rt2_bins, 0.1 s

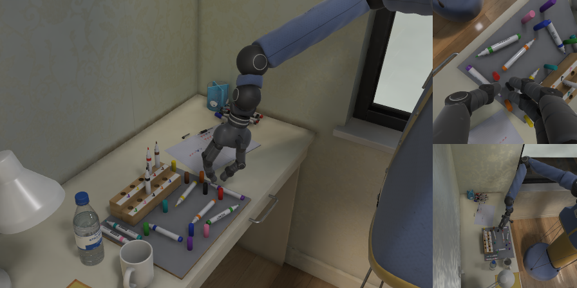R 641 -282 98, 19 20 -96, 72 63 27, 13, tips 0 -18 177, 15 17 178, -15 17 178. Base. Camera 151 670 922, 39 -74 -56, -88 -48 3

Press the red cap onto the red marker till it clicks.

0 128 128 126 118 136 142 233 128 128 128 128 128 128 128 128 128 128 128 128
